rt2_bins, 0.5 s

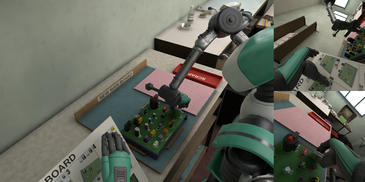R 401 -56 74, 3 -8 -100, 0 -100 8, 7, tips 15 36 124, 25 58 125, 5 58 124, -10 43 56, -22 41 51. L 394 363 220, 74 -33 -58, -27 65 -71, 96, tips 15 12 123, 21 -106 124, 4 -106 125, -13 -107 122, -28 -104 102. Base. Camera 106 604 765, 48 -61 -63, -80 -60 -3

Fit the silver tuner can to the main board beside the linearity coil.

0 128 129 137 128 128 128 255 128 128 128 128 128 128 128 128 128 128 128 128 128 128 128 128 128 128 128 128 128 0 128 128 128 128 128 128 128 128 128 128 128 128 128 128 128 128 128 128
